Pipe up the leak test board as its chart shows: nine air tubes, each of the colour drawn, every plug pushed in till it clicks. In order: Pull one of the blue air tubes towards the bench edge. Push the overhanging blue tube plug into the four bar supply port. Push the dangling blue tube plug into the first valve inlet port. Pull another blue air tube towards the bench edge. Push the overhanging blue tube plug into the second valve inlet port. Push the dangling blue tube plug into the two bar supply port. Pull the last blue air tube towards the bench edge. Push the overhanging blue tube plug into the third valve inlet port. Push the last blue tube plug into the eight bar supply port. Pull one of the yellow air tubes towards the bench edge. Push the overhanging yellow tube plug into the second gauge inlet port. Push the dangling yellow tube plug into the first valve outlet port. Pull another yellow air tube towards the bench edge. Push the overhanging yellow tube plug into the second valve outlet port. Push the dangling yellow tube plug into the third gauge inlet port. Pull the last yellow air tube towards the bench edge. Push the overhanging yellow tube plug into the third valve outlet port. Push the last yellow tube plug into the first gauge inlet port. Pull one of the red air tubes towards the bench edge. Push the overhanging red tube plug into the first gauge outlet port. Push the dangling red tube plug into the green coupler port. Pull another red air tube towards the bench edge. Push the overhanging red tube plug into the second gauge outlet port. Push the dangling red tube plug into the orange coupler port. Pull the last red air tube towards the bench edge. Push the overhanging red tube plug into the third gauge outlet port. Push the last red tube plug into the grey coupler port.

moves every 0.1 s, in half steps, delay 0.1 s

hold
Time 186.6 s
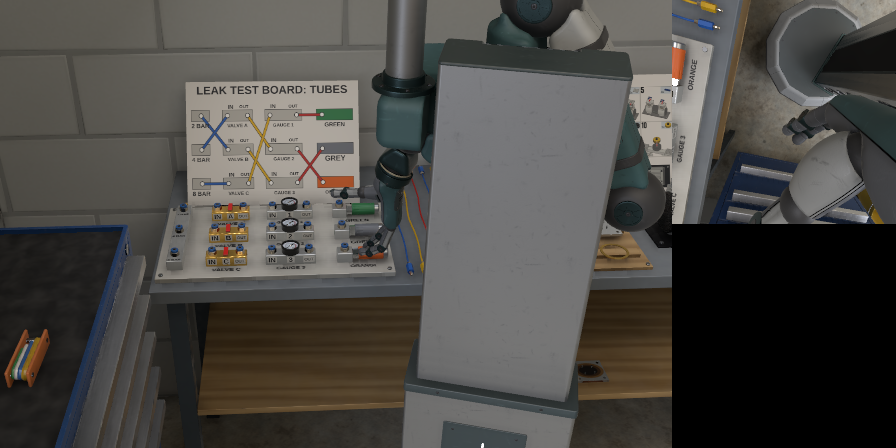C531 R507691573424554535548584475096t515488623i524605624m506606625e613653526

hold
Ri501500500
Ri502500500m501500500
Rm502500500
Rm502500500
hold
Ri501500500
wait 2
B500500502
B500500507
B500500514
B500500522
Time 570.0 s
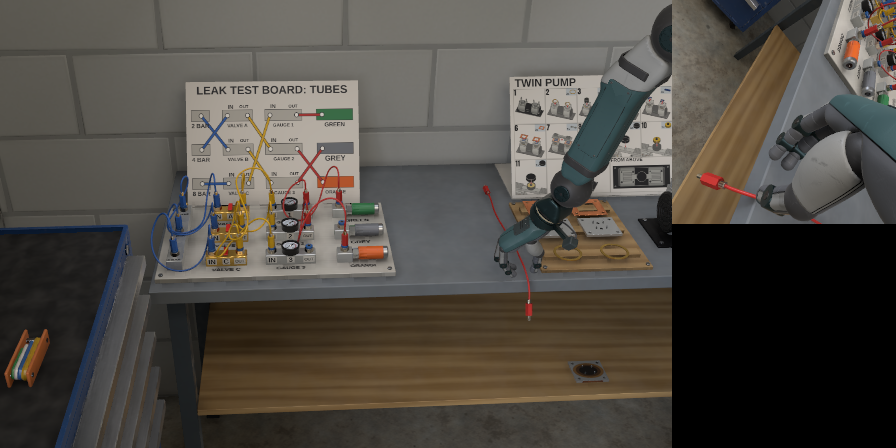C531 R596736602527593524405522523026t515526624i524567625m506568625e635599563

hold
hold
hold
R507518492
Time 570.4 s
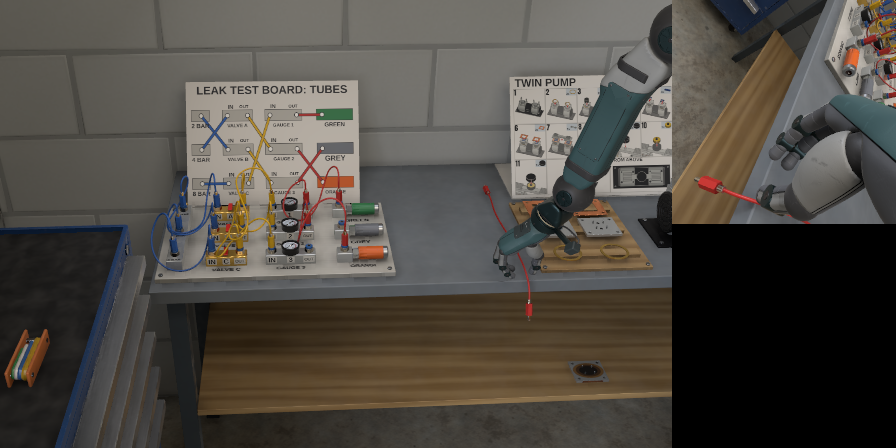C531 R596737601526593527404520521026t515526624i524567625m506568625e634599562

R513542484502500501500
R518566480503500504500
R521578482504500505500
R522574494504502502500
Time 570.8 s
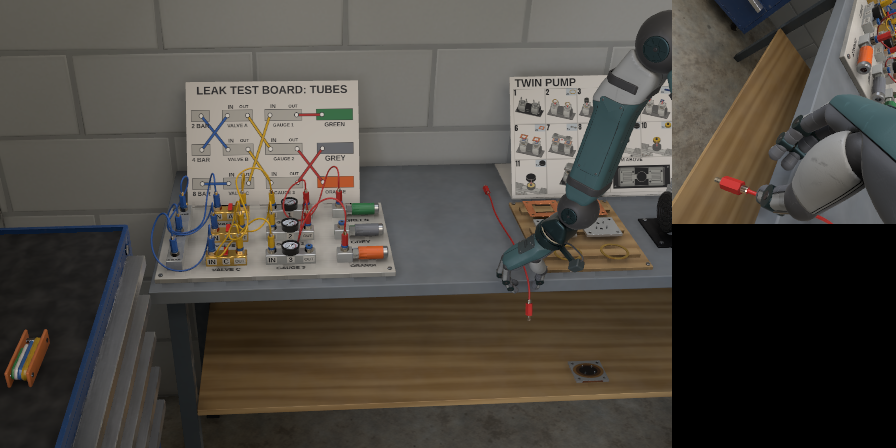C531 R598746598524593528404519521026t515526624i524567625m506568625e631604566

R517560507502504501500
R511546513500504500500
R509536512500504500500
R505522507
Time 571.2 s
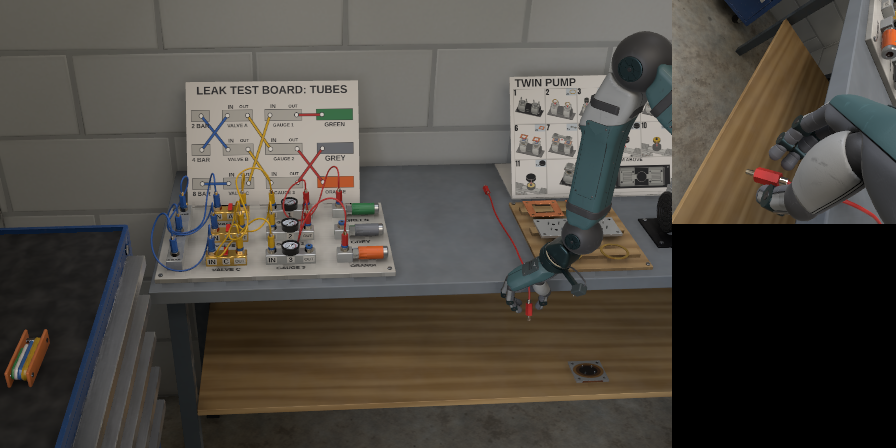C531 R601758599525593528405518524026t515526624i524567625m506568625e625615573

hold
hold
hold
R500496500
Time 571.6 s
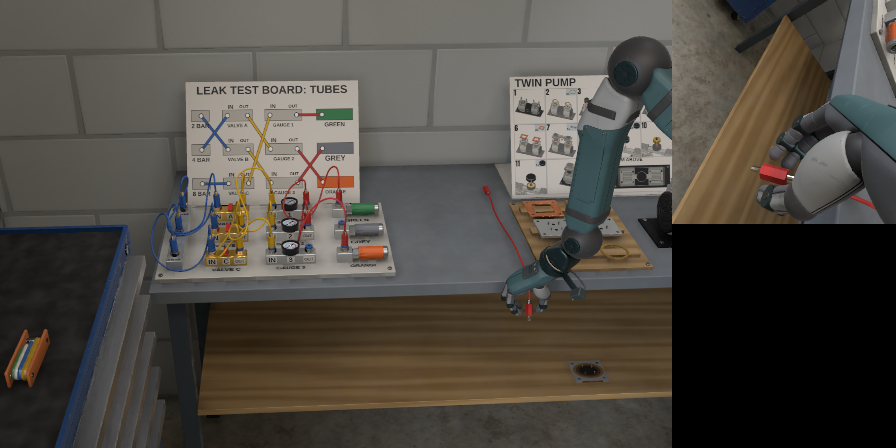C531 R602760600525593528405518524026t515526624i524567625m506568625e624617575

R501494498t500504500i500495500m500496500
hold
Rt500504500i500495500m500496500
Rt500504500i500495500m500496500
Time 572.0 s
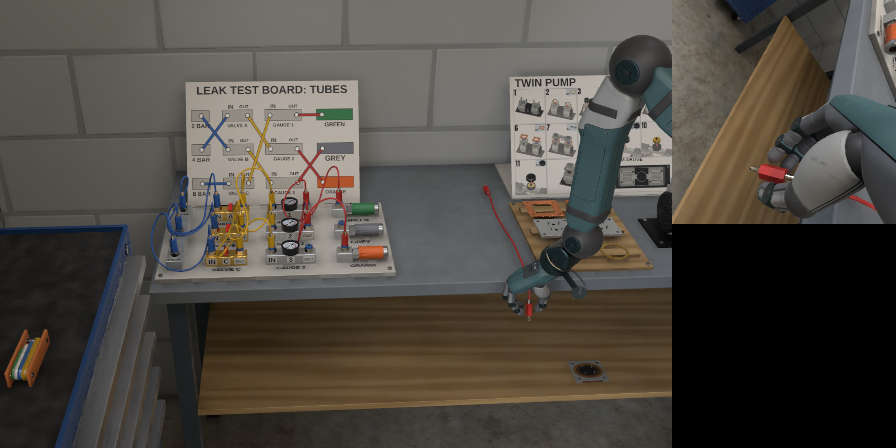C531 R602760600525593528405518524019t515529624i524563625m506564625e625617574

Rt500504500i500495500m500496500
Rt500504500i500494500m500496500
Rt500504500i500494500m500496500
Rt500504500i500494500m500496500
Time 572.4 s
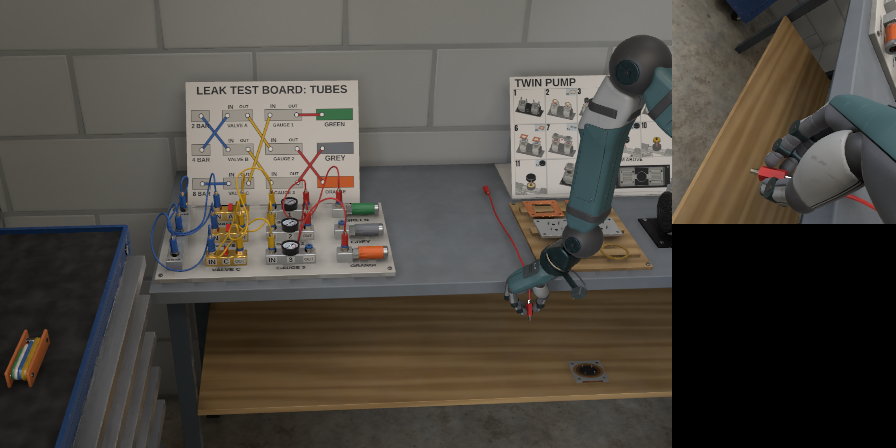C531 R602760600525593528405518524010t516534624i524557626m506560625e625617574

Rt499500500i500494500m500495500
Rt500503499i499498499m500499499
Rt500509497i499497498m500498498
Rt501515495i498497497m500496497
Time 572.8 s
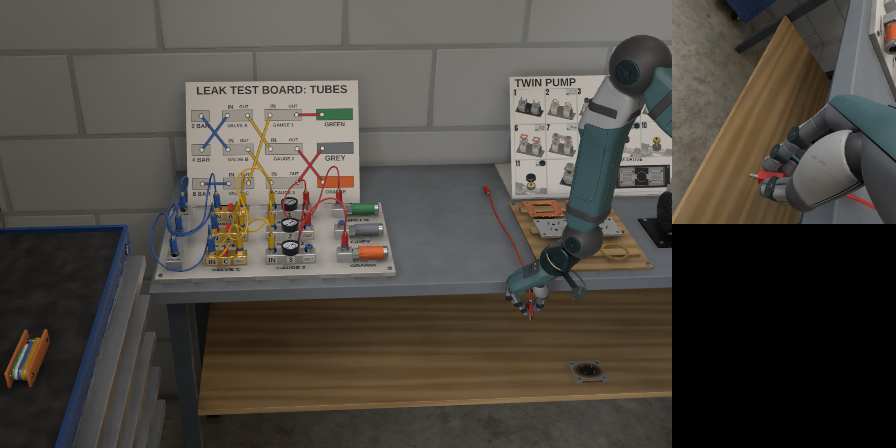C531 R602760600525593528405518524006t515534624i524553626m506558625e625617574

Ri499496498
Ri499495498m500493497
Ri499494498
hold
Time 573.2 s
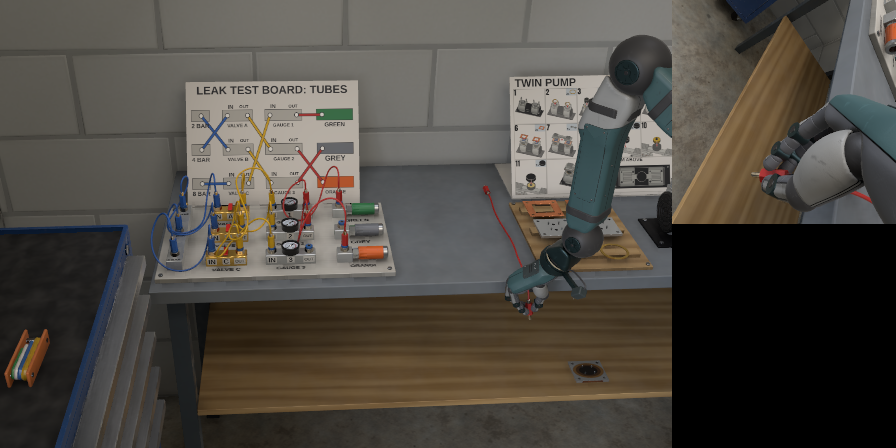C531 R602760600525593528405518524004t515536624i524553625m507559625e625617574

hold
R502484488500498500500
R502466476500496500500
R501442469500494500500
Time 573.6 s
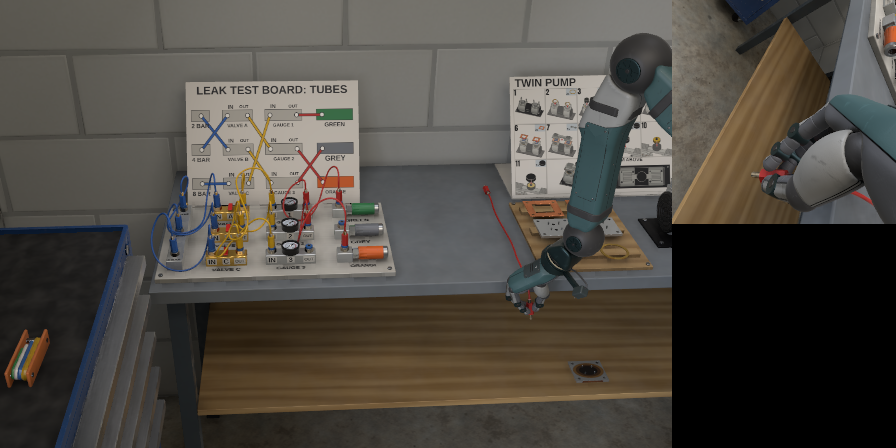C531 R602758598524593528404518524004t515536624i524553625m507559625e625616574

R502424471498496499500
R501408478496498498500
R500398484495500497500
R500392488496500495500
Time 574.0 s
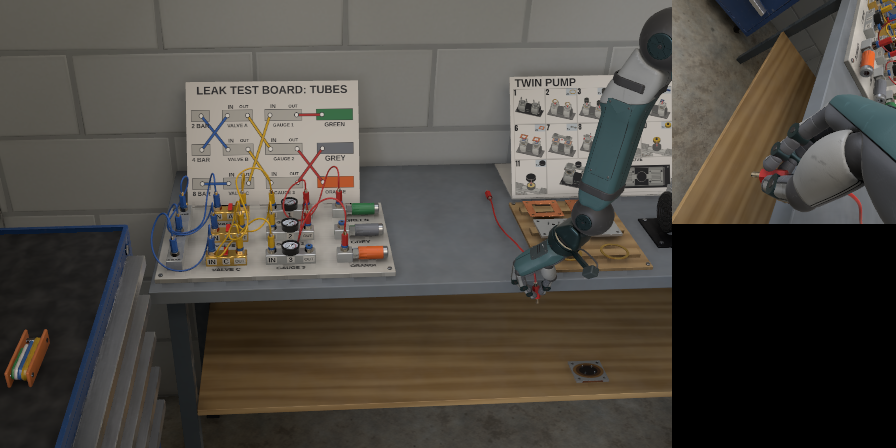C531 R602739592524593527404519521004t515536624i524553625m507559625e635598561

R500390491496500495500
R499390493494500494500
R499392493494500494500
R498392492494500494500
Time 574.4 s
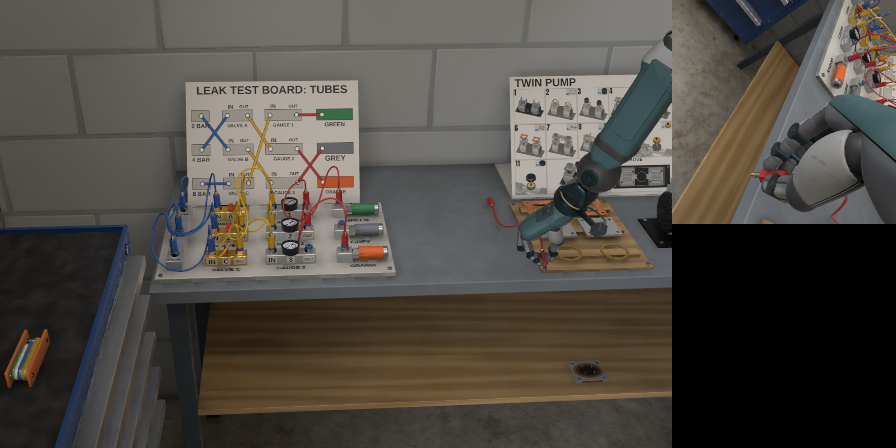C531 R602719591527593524405522520004t515536624i524553625m507559625e647587549

R498392492494500494500
R495390493493498492500
R495390493493498492500
R495390493493498492500
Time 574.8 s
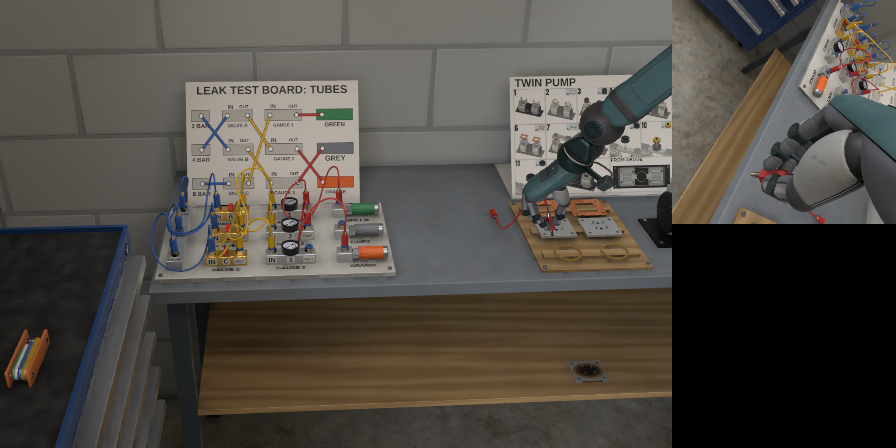C531 R602694588531593521405527517004t515536624i524553625m507559625e665579533

R495390493493498492500
R493390492493496492500t502512497i499496499
R493392492493496492500
R495392493493496492500
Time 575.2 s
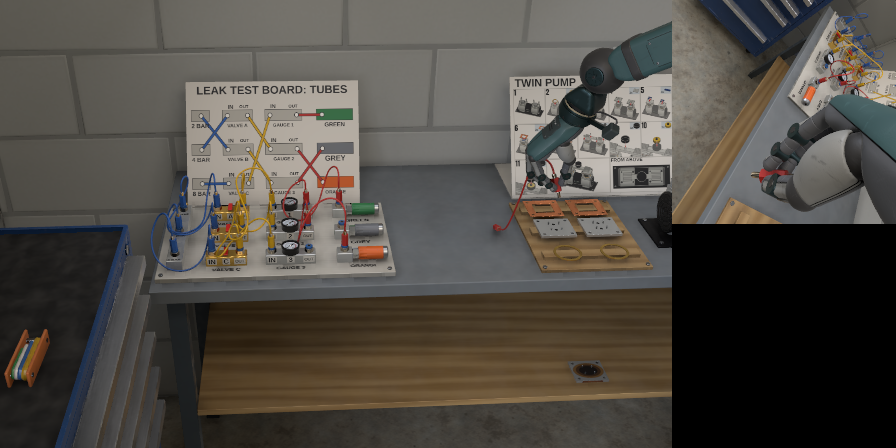C531 R601675586535592518406532514004t516536624i524553625m507559625e672578527

R495392493493498492500
R492396489495496493500
R489410483495494493500
R481456469497490496500
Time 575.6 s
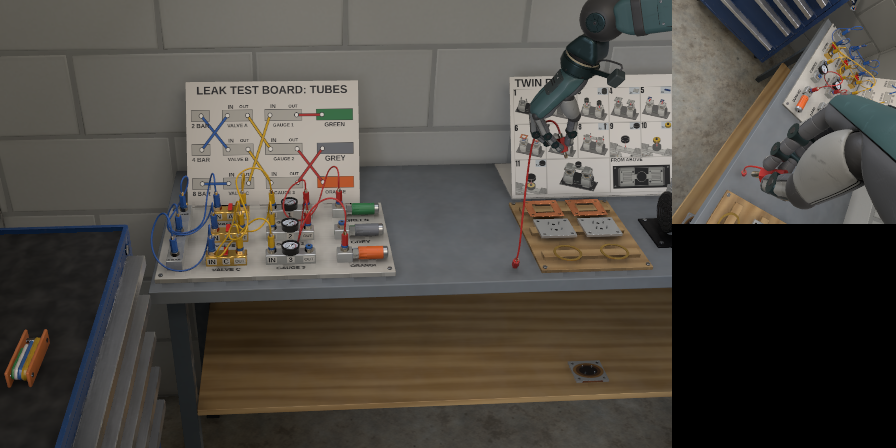C531 R600653584539591516408537510004t516537624i524554626m507559625e676578524

R474504456500486500500
R472540451503484504500
R476552452503484506500
R479550459503488506500
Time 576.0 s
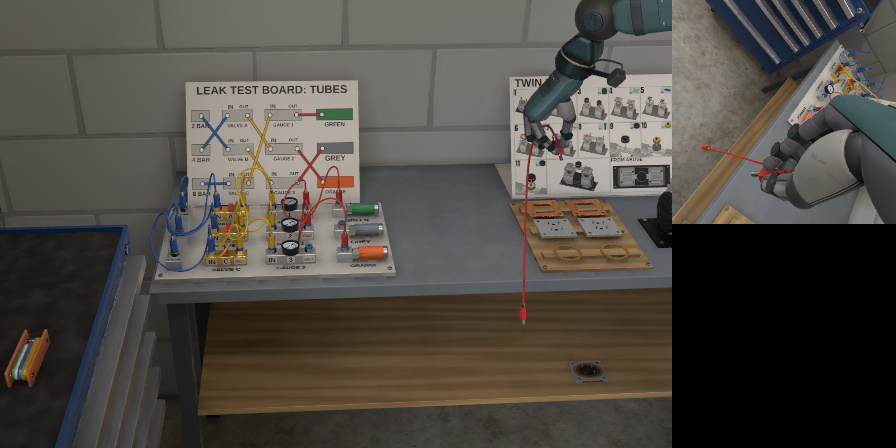C531 R596655576536591520407537501004t516537624i524554626m507559625e677578523

R482540467503490504500
R488524480
hold
hold
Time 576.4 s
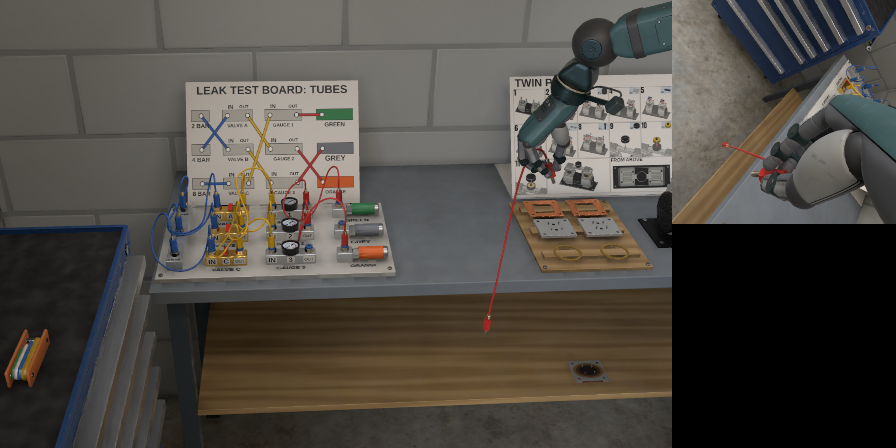C531 R593662571533592523406535496004t516537624i524554626m507559625e677578523

hold
hold
B503500500
B513500500
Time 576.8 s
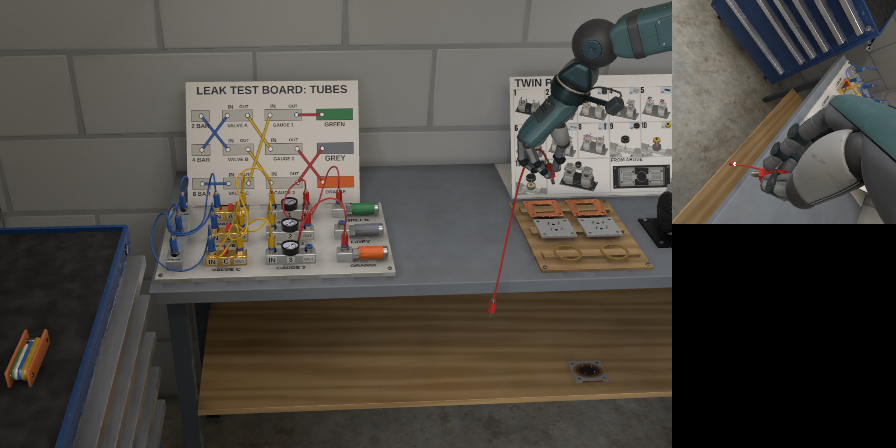C531 R593662570533592523406535496004t516537624i524554626m507559625e677578523

R498500499500500500500 B526500500
B539500500
B549500500
B558500500
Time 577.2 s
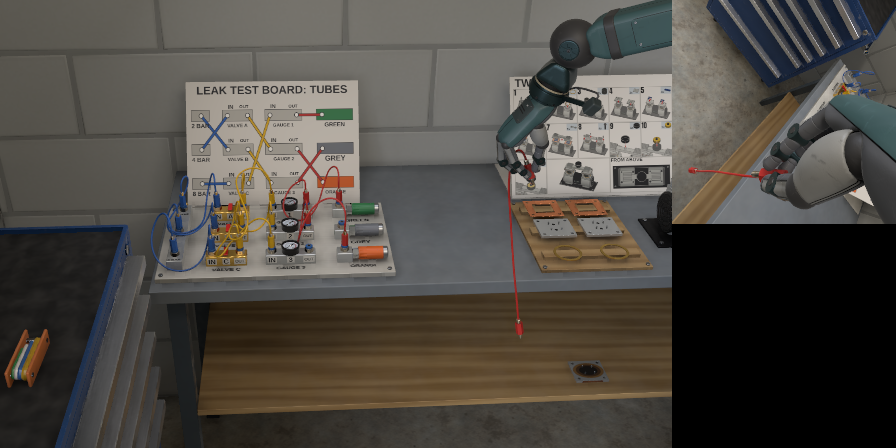C531 R581662569533592523406535496004t516537624i524554626m507559625e668578523

B564500500
B568500500
B568500500
B565500500
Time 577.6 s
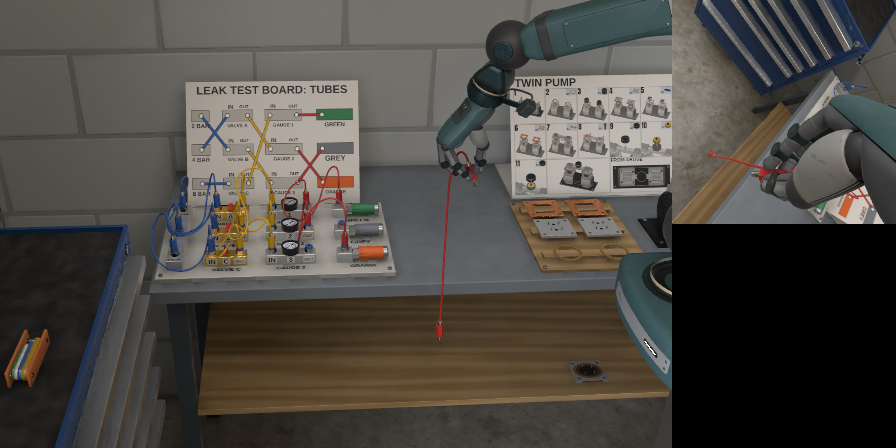C531 R551662567533592523406535496004t516537624i524554626m507559625e636578521

B559500500
B551500500
B541500500
B529500500
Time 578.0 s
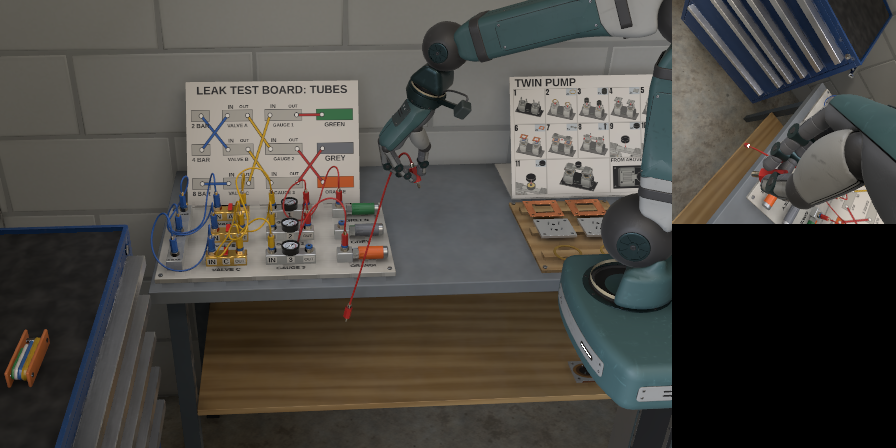C531 R531662566533592523406535496004t516537624i524554626m507559625e618578519

B516500500
hold
hold
hold
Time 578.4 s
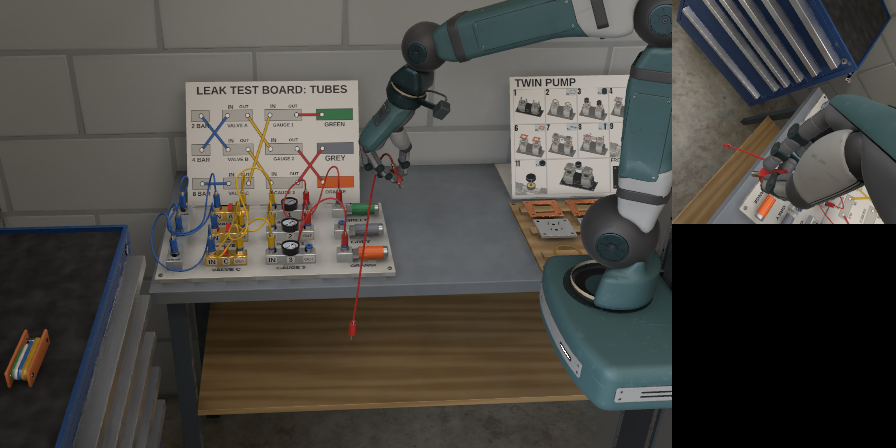C531 R526662566533592523406535496004t516537624i524554626m507559625e610578519

hold
hold
hold
hold
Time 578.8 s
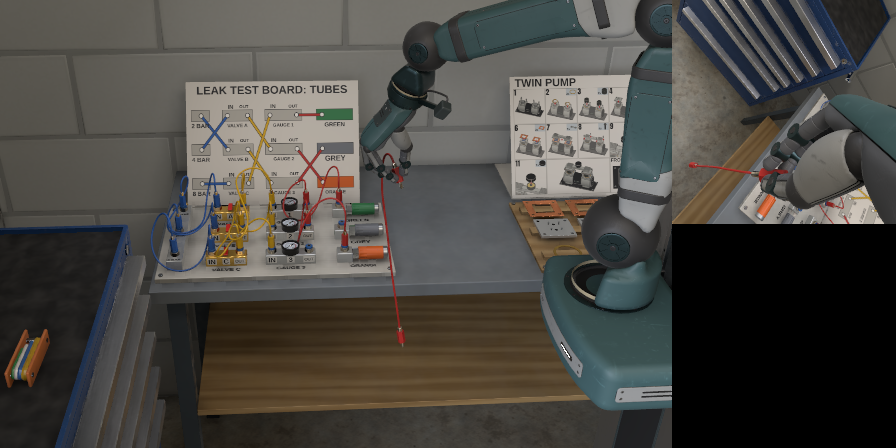C531 R526662566533592523406535496004t516537624i524554626m507559625e610578519

hold
R487514507503498504500
R472528514503496506500
R451550523506494510500
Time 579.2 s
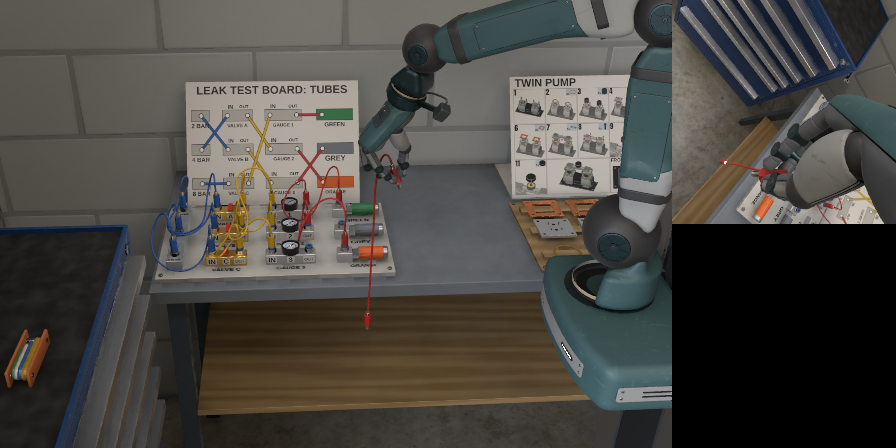C531 R524663567531592524406533496004t516537624i524554626m507559625e610578519

R435564530508494514500
R430572536512492516500
R430572539514492517500
R434570546514496517500
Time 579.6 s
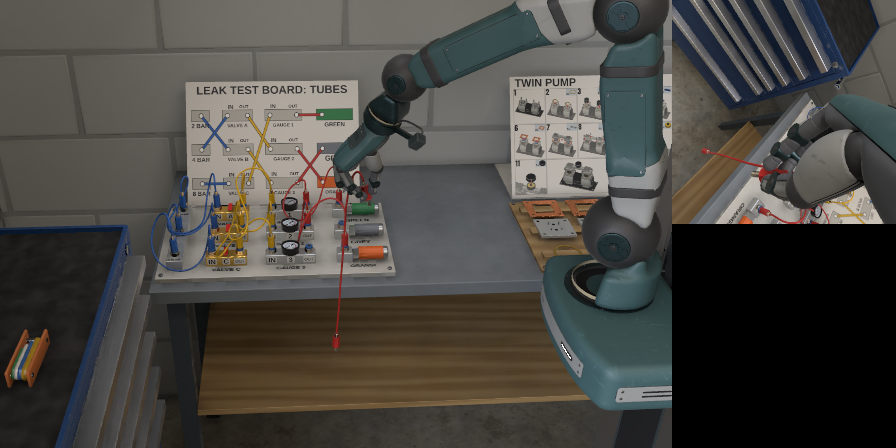C531 R511676573523592531404526493004t516537624i524554626m507559625e598579525

R436570554514498517500
R442568564514500517500
R449564572513502514500
R457560581513504514500
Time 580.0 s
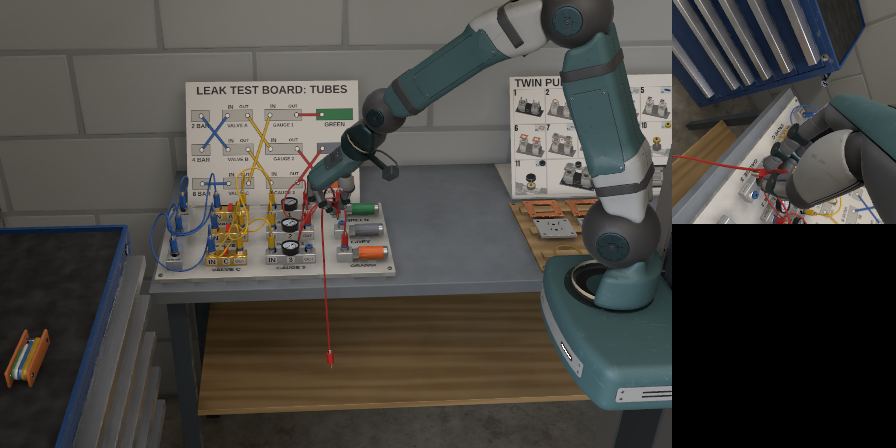C531 R498690585513591539401516494004t516537624i524554626m507559625e583583534

R465556588513506514500
R468554592513506514500
R469552593514506512500
R472552587512506511500
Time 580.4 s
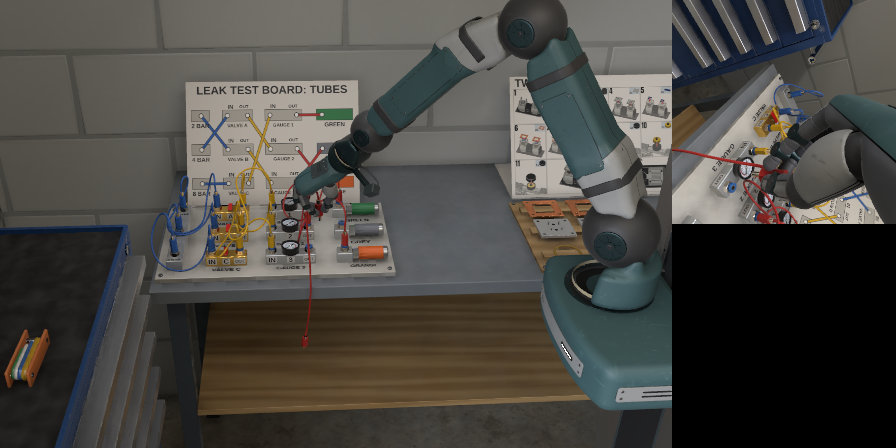C531 R490702603507589546400508500004t516537624i524554626m507559625e571591545

R475552578511506509500
R482550561510504508500
R487548543508502507500
R494550527
